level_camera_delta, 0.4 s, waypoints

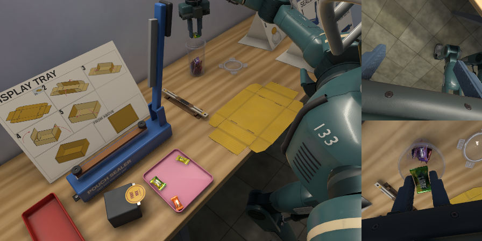R 18 437 929, 0 100 -1, 94 1 34, 25. L -115 461 -18, 0 100 0, 31 0 95, 110. Base. Camera 630, -7 71 70, 100 9 0

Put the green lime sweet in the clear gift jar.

R497501504501500500490 L500500500
